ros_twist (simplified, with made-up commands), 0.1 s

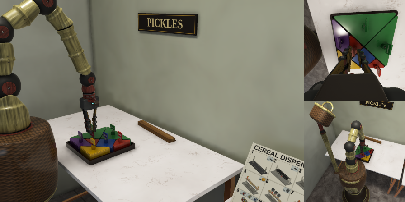R 414 -99 127, 0 1 -100, 96 -28 0, 19. Base. Camera -617 -1189 757, 79 53 -31, 56 -83 -1

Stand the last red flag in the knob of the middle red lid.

twist: {linear: {x: 0.043, y: -0.055, z: 0.198}, angular: {x: 0.00, y: 0.00, z: 0.00}}
gripper: {position: 0.059}
cmd_vel: {linear: {x: 0.000, y: 0.000}, angular: {z: 0.00}}
